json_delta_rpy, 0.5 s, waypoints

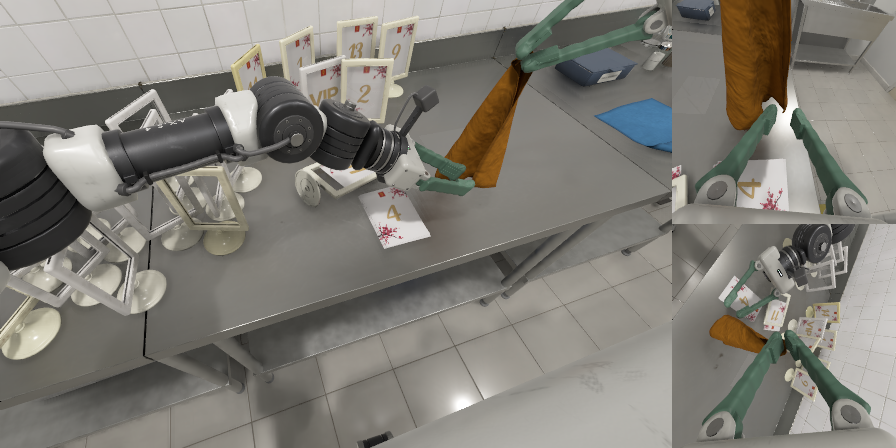R 512 -393 335, 41 58 -71, 47 53 70, 3. L 484 -343 144, -15 -87 -47, -99 17 0, 23. Camera 205 -23 515, 56 -18 -81, -31 -95 0

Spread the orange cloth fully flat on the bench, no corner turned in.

{"right": {"position": {"x": 0.0, "y": 0.0, "z": 0.1}, "grip": 0.04}, "left": {"position": {"x": -3.6, "y": -30.8, "z": -16.0}, "rotation": {"roll": 0.1, "pitch": -0.1, "yaw": 0.2}}}
